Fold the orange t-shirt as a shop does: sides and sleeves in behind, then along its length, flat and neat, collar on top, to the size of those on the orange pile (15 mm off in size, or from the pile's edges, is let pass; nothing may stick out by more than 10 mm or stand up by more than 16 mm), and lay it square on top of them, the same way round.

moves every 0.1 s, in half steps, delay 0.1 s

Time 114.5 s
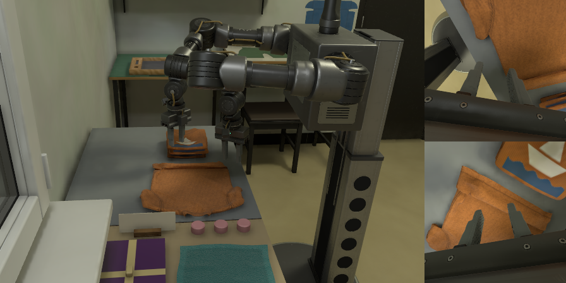C526 R473673591500600500573500568041e492579643 L523674559507600501411506545041e497579507

R552498506500534500500e502490514 L511498459499470494500
R556500505500534498500 L511500457497470493500
R560502505500534498500 L511502459497470493500
R566504506501534496500e501492508 L512502461497470493500
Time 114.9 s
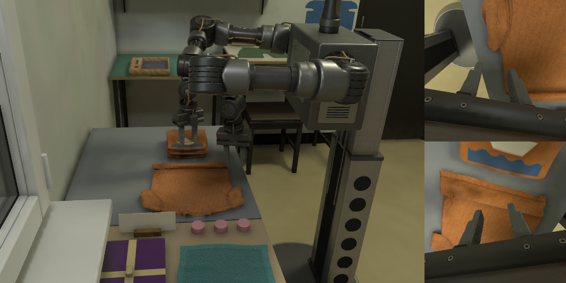C526 R484672592500600500588500548041e493579647 L525674550511599502404510525041e498580497

R570506507501532496500e501492504 L512504463497472493500
R574508508501530494500e502504502 L512508463497474493500
R574512508501528492500e499514508 L512510465497476495500
R572512507501526492500 L509508469497478495500
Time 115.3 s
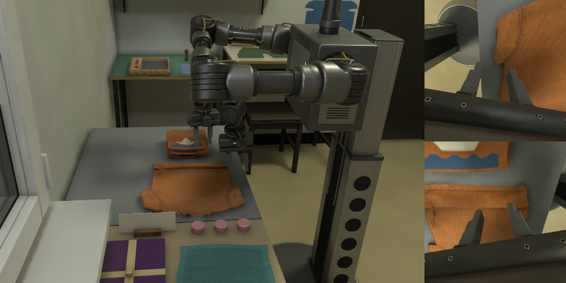C526 R499674593503600500596497527041e493579648 L527675543515599502401514505041e499582489

R565514508501524492500 L508510475497480495500
R560514507503520494500 L508510477497482495500
R546508505503516494500 L507508483498488498500
R532506501501510496500 L504506488498492498500
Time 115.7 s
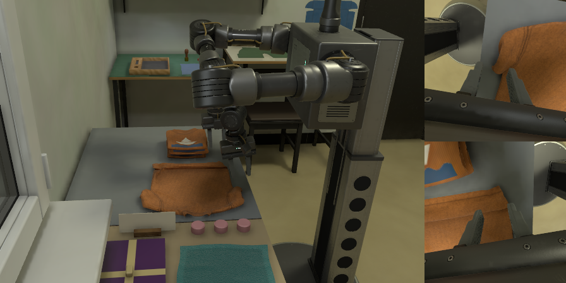C526 R511677595508600501599492512041e493583647 L529677538517598502402517492041e501584483

R518504501 L503502494
R508502501
hold
hold
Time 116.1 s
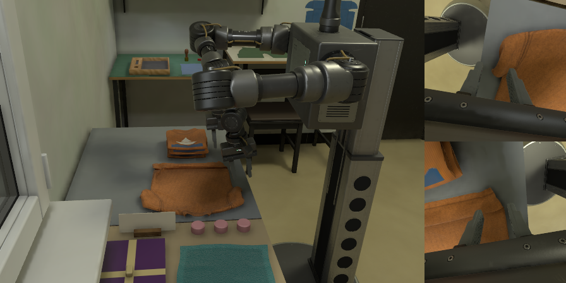C526 R514677595509600500599491510041e493584648 L529677537518598502402518491041e501584483

R494500499500500500505 L491500494500500502505
R486500500502500502516 L482500489499500504516
R478500500501500504500 L468502483499500506500
R472502500499500506525 L461504478499498508527
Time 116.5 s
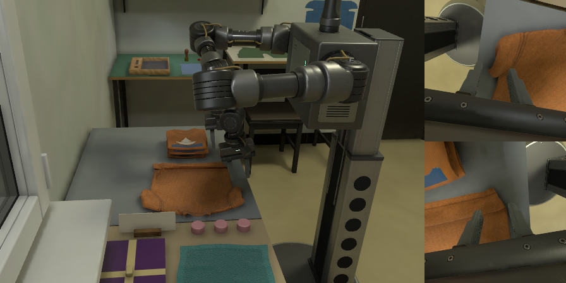C526 R511677595507600501599493510057e493584647 L525677535515599502402515490056e502583480

R466504499499502508500 L453504474499500508500
R462504500499502508512 L448506473498500510512
R460506500501500506500 L446508473498500510500
R458506499501500506509 L446510473499500508509
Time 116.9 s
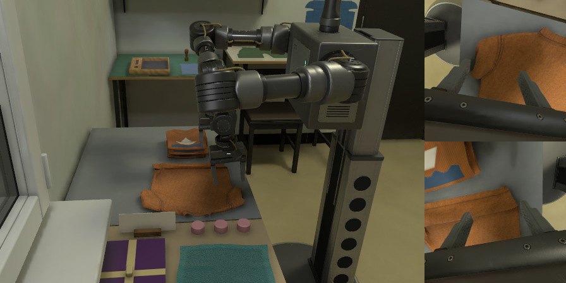C526 R503678595502600501600498510080e493584648 L515679530509600501401509490081e504583475

R458508499499500504500 L447512477499500508500
R458510499500500502509 L447514479499500508509e504496486
R456514499e498504498 L444516481499500508500
R454516499500500502507e499502494 L444518483499500506507
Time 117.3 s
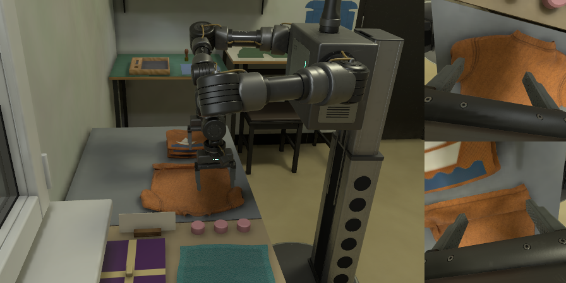C526 R494681595501600501600499510098e493585648 L504682525504600500401504490099e505583472

R454520499 L446520483501500506500
R456528499500500500504 L450526484501500506504
R462538500500500500500 L456534487
R468542499 L465538490499500504500
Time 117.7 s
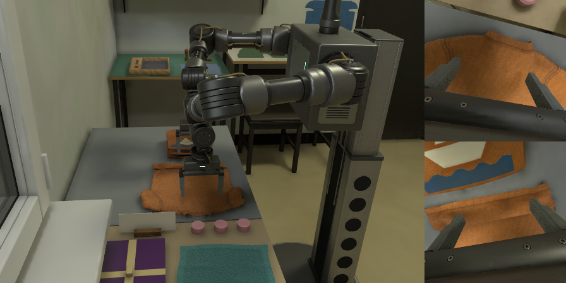C526 R485686594501600501600499510109e492588647 L493687522501600501400501490110e505586471

R480546499 L479542495
R492544501 L492540499
R500536500 L500532500
R500526500 L500522500
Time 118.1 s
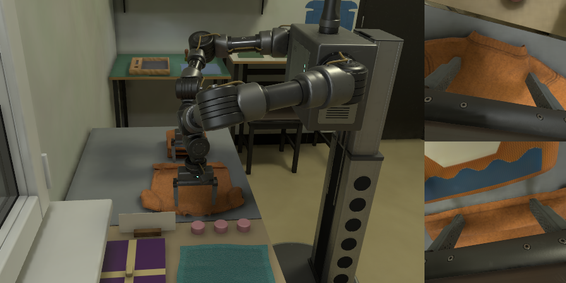C526 R482695594500600501600499510109e493594645 L490695521500600500400500490110e505592472

R500514500 L500512500
hold
hold
hold
R500500500
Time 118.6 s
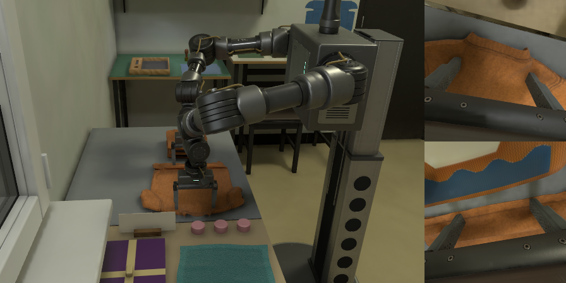C526 R482697594500600501600500510109e493596645 L490697521500600500400500490110e505594472

R500502500 L500502500
hold
R500502500 L502504500
R500504500
L500504500
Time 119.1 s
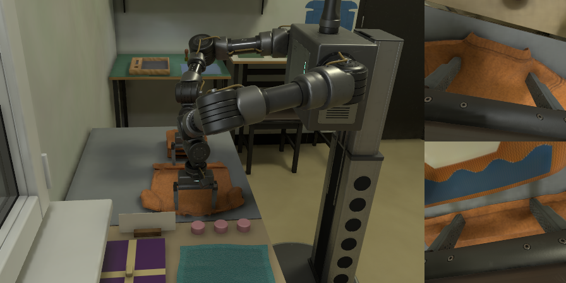C526 R482698594500600501600500510109e493596644 L490698521500600500400500490110e505594472

R502504500
hold
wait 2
R500504502
R499502504 L501504496
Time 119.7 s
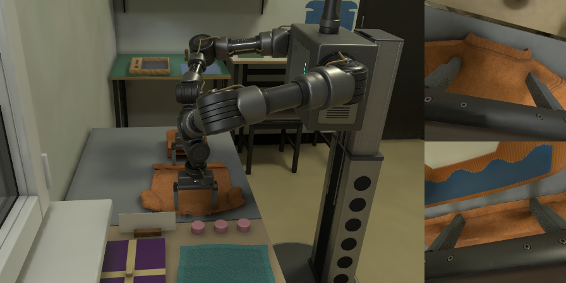C526 R482698594499600500600501510109e493596645 L490698521500600500400500490110e505594472

R501502508 L501502492
R500504510 L502502490
R500504510 L500504490
R500504512 L500502490
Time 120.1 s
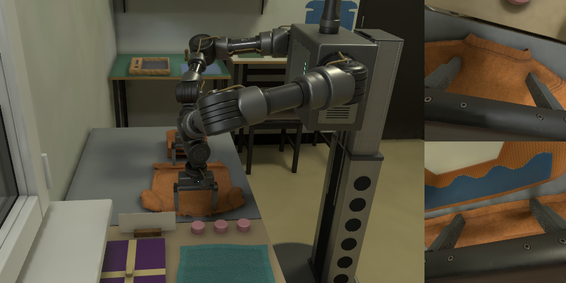C526 R482698596499600500600501510109e493596646 L490698520500600501400500490110e506594471

R500502512 L500502488
R498502512 L500504488
R498504510 L502502490
R499504508 L502502490
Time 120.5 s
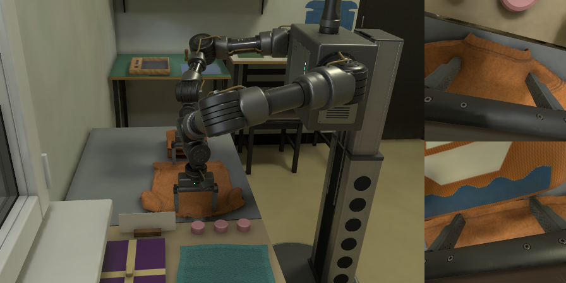C526 R482698598500600500600500510109e493596648 L491698518500600501400500490110e506594469

hold
hold
hold
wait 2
R502492502500500498497 L500492500498500500497
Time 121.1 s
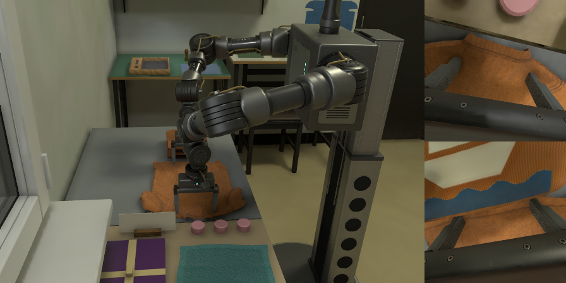C526 R482698598499600500600501510109e493596648 L491698517500600500400500490110e507594469

R502480502500500498490 L500480500498500500490
R500464500500500498494 L500464502500500500490
R502454498500500498491 L505454505500500500490
R514452498 L519450509500500498500
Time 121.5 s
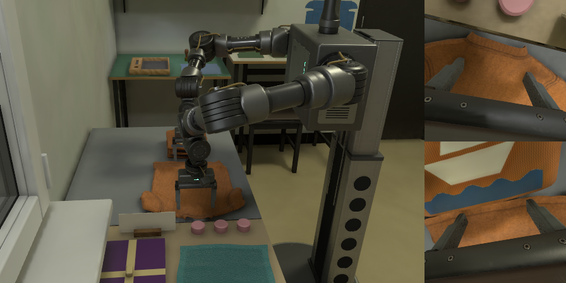C526 R482691598501600500599499510101e493592649 L491691517500600500401500490100e507590468

R525456498500500500476 L534454518501500496476
R534466501 L545464521499500496500
R538474502500500500483 L552472527499500494482e492480515
R542482503e499492504 L556480529501500494500e491486517
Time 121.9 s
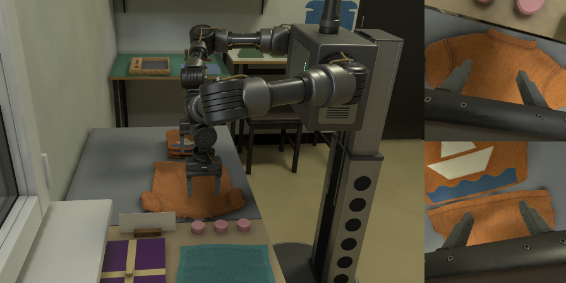C526 R489684598500600500599500510065e493587652 L500683521503600500401503490065e506585469

R544488501500500500489e501490506 L558488529501500494492
R546496501e500496502 L560496530
R546500501500500498491 L558500529501500496494
R544502501 L558502531501500496500
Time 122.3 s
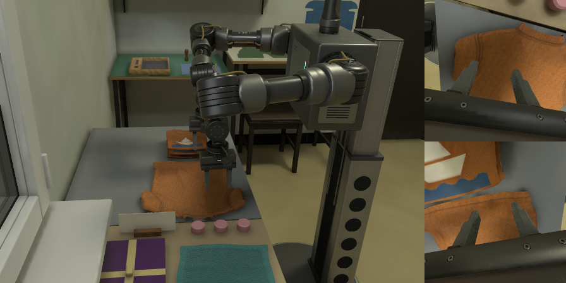C526 R498683599501600500600499510045e493587652 L512682528506600500401506490051e504585474

R542502501500500500494 L556504531501500496497
R542508501 L554508529501500496500
R538510502 L547508526
R528510500 L535506520500500498500
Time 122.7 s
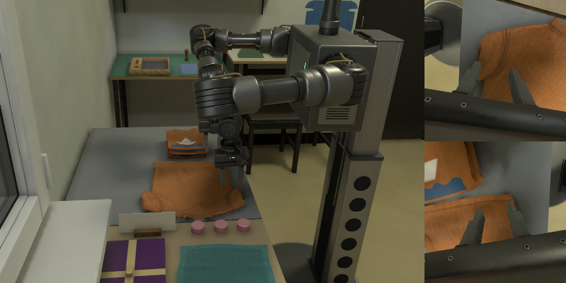C526 R507684599500600500600500510039e493588651 L523683534508600500401508490048e502588481

R520510501 L526506514
R512504500 L513504508
R504502501500500500497
R500500500
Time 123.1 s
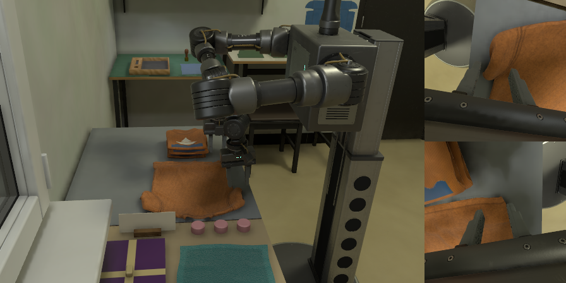C526 R509685599500600500600500510039e493590651 L526684536508600500401508490048e501590484

hold
hold
hold
R502502498 L503502496500500502497
R503504496500500502500 L504506490499500506495
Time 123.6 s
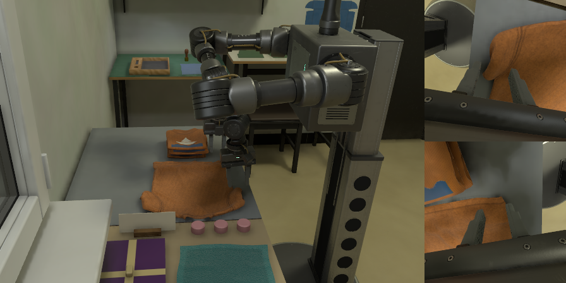C526 R510685599500600500600500510036e493590651 L526684536508600500401508490048e501590484

R505510497499500506497 L504512485499500508500
R507514495499500508500 L505518483498500510500
R509518495499500508500 L506522485500500512500
R509522495499500506500 L506526485500502512500e501518504
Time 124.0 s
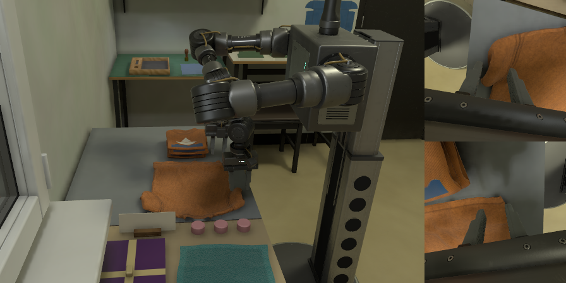C526 R511687598496600500599504510033e493592649 L527687533502600500401502490043e501592483

R506528499499500506500 L504528488498502510500e501524506
R502530498499500506500 L501530494499500508500e501528504
R502530500 L503530496
R500526500500500502500 L501526496500500502500
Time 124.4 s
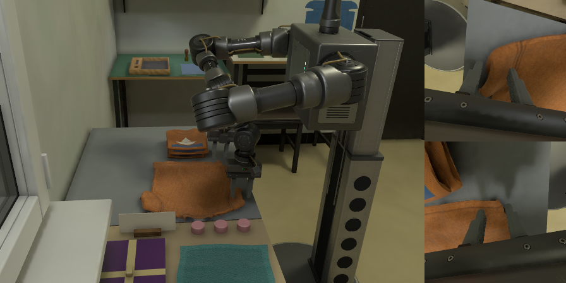C526 R511693598492600499599508510033e493597647 L528693531496600499401496490043e501598484

R500522500 L500520498
R500516500 L500514500
hold
hold
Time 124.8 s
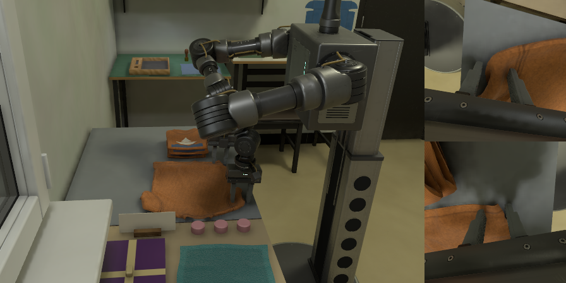C526 R512697598492600499599508510033e494601647 L528697530495600499401495490043e502602484

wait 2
R500500500
R500502500 L500502500
R500504500 L500504500
R500504500 L500506500
R500504500
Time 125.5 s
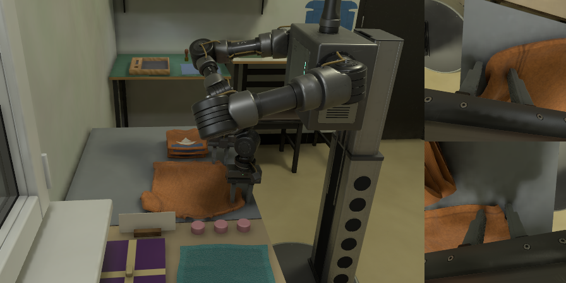C526 R511698598492600499599508510033e494601647 L528697530495600499401495490043e502602484

R500504500 L500504500
R500506500 L500504500
L500504500
R498504500500500500494 L498504500500500500490
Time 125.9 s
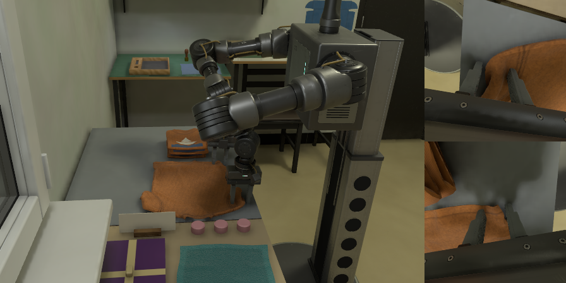C526 R511698598492600499599508510032e494601647 L528698530495600499401495490043e503603483

R496504499 L494504501
R492504499500500502487 L488504500500500500481
R492504499 L484502499
R492504501500500500490 L486502498500500500490
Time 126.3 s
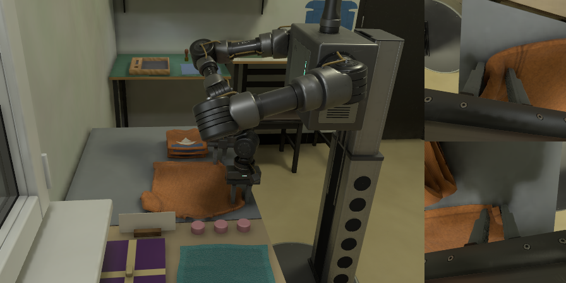C526 R511698597491600499599509510020e494601647 L526698530495600499401495491024e503603482

R490502500500500500490 L488502498500500500490
R492504501500500498495 L488504498500500500491
R488504498500500500495 L488504498500500500493
R492504499 L490504498500498500495
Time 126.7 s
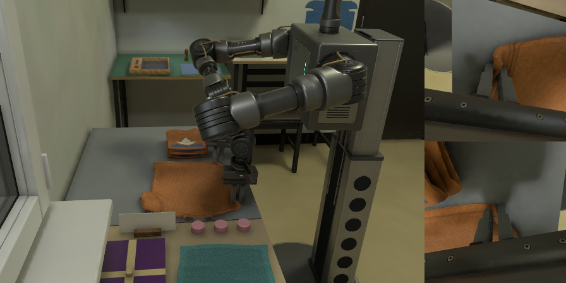C526 R509698597491600499599509510003e494601648 L524698530495600499401495491006e503602481

R494504499 L494504499
hold
hold
L498504500500500500490
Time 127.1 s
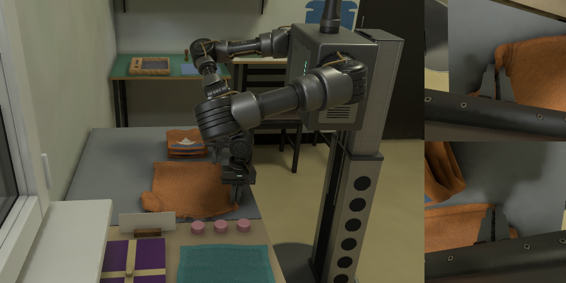C526 R508698597491600499599509510003e494601648 L523698530495600500401495490005e503602481

hold
hold
R498500502501500496500 L498498500500500498500
R498496502501502492500 L496490499499500496500
R496492501502502486500 L494484499499500492500
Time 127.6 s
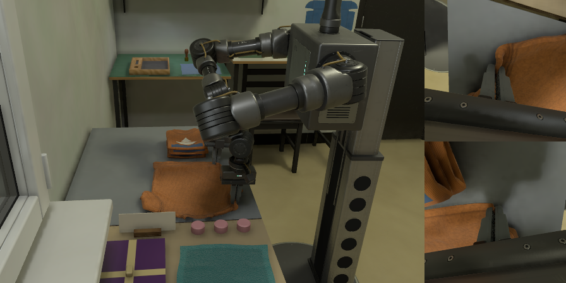C526 R508698597492600499599508510003e494601648 L523698530495600500401495490004e503602481

R496488499503500482500 L494476499502502490500
R496488499501500480500 L490474498502500486500
R494488499501500478500 L486474498503500482500
R492490499501500478500 L480478499501500480500
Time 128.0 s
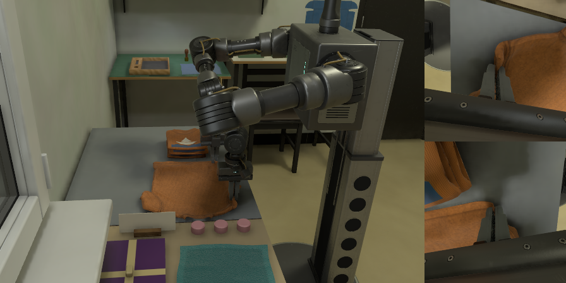C526 R507695597505600500599495509003e494598650 L521693530504600500401504490004e504596477

R490490498503500478500 L478482499501500478500
R490492498503500478500 L476484498501500478500
R488492498502500476500 L474484498503500478500
R488494498502500476500 L472488498503500480500
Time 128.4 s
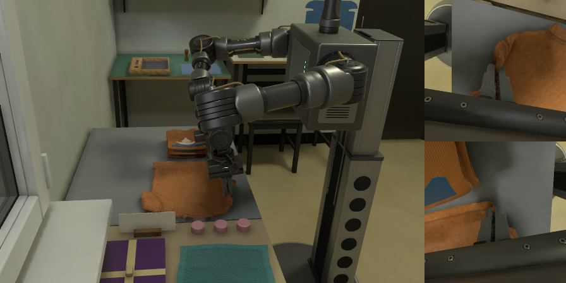C526 R505693597522598502597478509003e493598648 L516689529519598501402519491004e504592474

R488496500501500478500 L470492497501500480500
R488498500501500478500 L470496497501500478500
R490500500503500478500 L470500497501500478500
R490500498503500478500e498492459 L472506498501500478500
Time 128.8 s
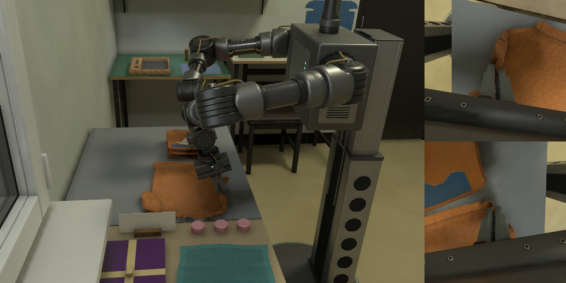C526 R503693597536593503593464509003e493598645 L511687529532595503406532491004e504592476

R490502498503500478500e498490451 L472510498501500478500
R488504500501500478500e498498449 L474514496501500480500
R490506500501500478500 L474518496501500480500
R492506501503500482500 L478520499501500482500
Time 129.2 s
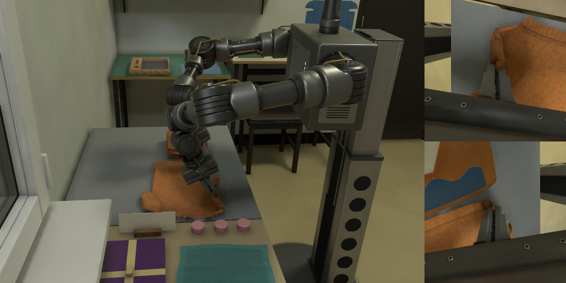C526 R500693597552585505585448508003e493598634 L504690528548588504413548491004e501595485

R494506499503500484500 L482518499502500486500
R496506499502500488500 L490514498502500490500
R496504497501500492500 L494512499501500494500
hold
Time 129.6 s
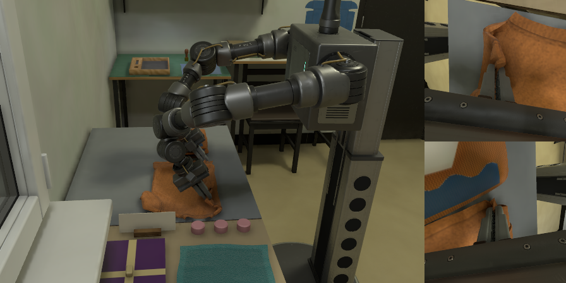C526 R499694597560580506579440507003e494600626 L501693528556583505418556492004e500598491

R500502500500500498500
hold
L500500500500500498500
hold
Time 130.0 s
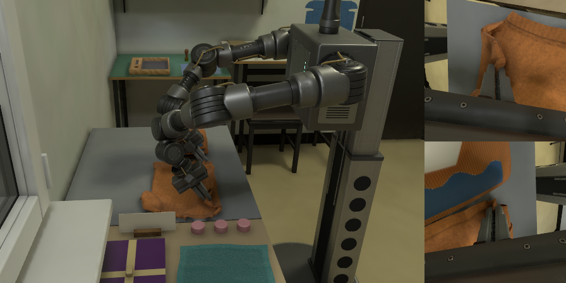C526 R498695596562578506578438507003e495601624 L501694528557582505418557492004e500598492

hold
hold
R498498500 L500500500
R494496501
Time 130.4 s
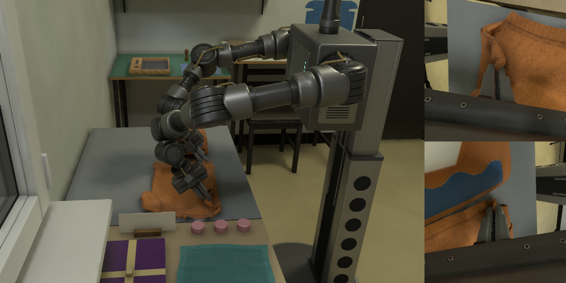C526 R498695596562578506578438507003e495601624 L501694528557582505419558492004e500599492

R490496500498498502500 L498500500
R486496500
R484498499 L498498500500498500500
R484500499 L498498500
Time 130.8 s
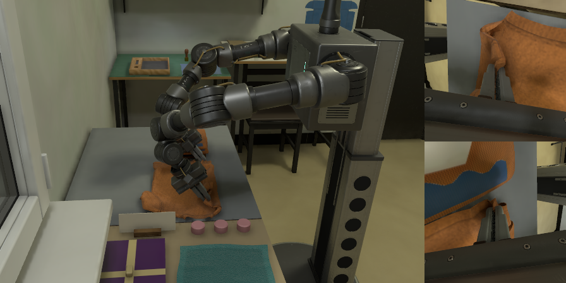C526 R496694596561579506578438508003e495600622 L500694528557582506419557492004e500599493

R484502499 L496500499
R486502500 L496502499
R489504502 L498502500
R491504503 L498502498
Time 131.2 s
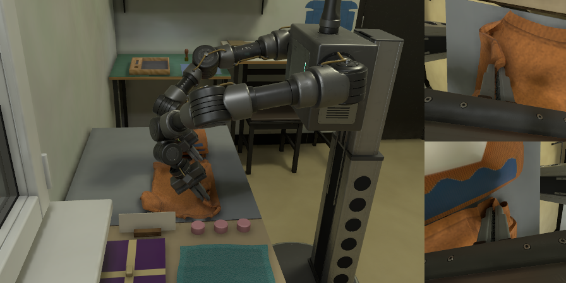C526 R493694596561579506578439508003e496601618 L500694528557582506419557492004e499599493

hold
hold
hold
hold
hold
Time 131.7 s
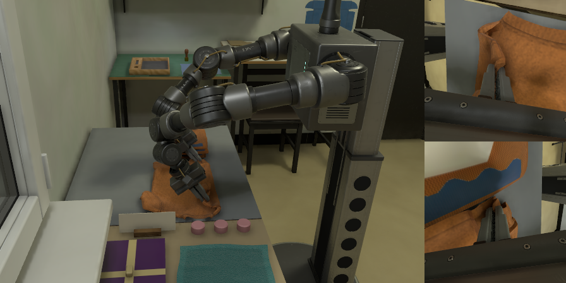C526 R492695597561579506578439508003e497602617 L499694527557582506419557492004e500599493

R502498498500500500513 L502498502500500500511
R502496498502500500521 L502496502500502500522
R500494500 L502494500
R500494500 L500492500
R500494500
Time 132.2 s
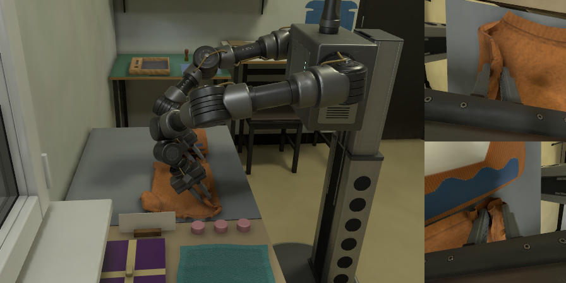C526 R492694596561579507578439508024e497601617 L500694528557582505418557492025e499598493

hold
hold
hold
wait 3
R492502501 L492500499500500502500
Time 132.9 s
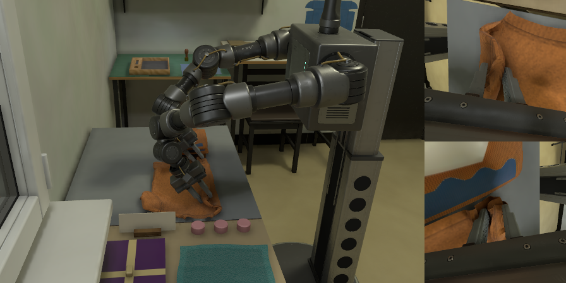C526 R492693596561579507579439508024e496601617 L499693528557582505418557492026e499598493

R480502499500502502500 L482500497499498504500
R468500495499502506500e504490486 L468498497499498508500
R460498496498500512503e499486494 L458496495498500510503
R454488495497500518500 L452488494498500514500
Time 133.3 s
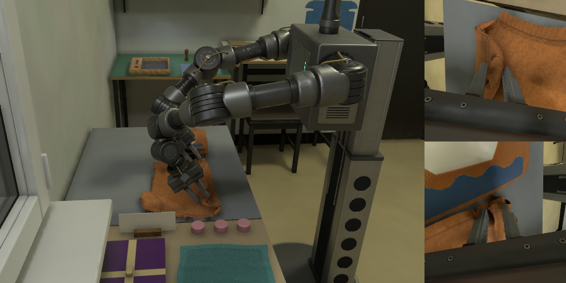C526 R488694596560580506580440507024e497601614 L496693527555583506417555491026e499597494

R453482492497500522500 L450480496497500518504
R452476494499500522500 L450474496499500520500
R456474495499500522500 L450472496499500522500
R458472495499500520500 L450470494499500522500e498462489
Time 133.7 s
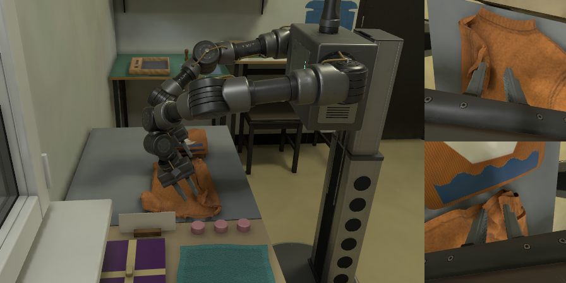C526 R478690595547588505588453508027e495594617 L484689526543590504410543491030e499591494

R458470495497500520500 L450468496497500520505e496462497
R460474496497500520503 L450470498497500520500e498470498
R460478498499500522500 L448478498499500522500e501476492
R456482497498500524500 L442480497498500524500
